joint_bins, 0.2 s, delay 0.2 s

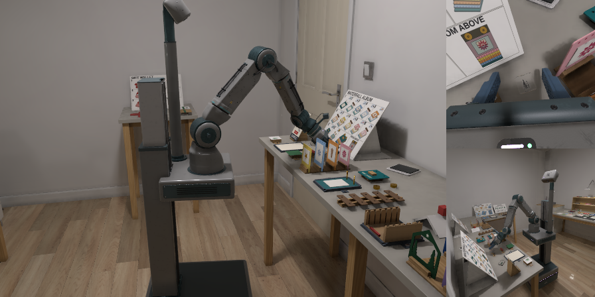R joints -14 36 10 112 73 -36 136, 657 123 48, 72 -24 -65, -32 -95 -1, 68. Torso joints 453. Base. Camera 90 -1500 564, 3 96 -29, 100 -4 -3

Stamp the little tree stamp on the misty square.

130 131 128 128 123 129 134 128 128 128 128 128
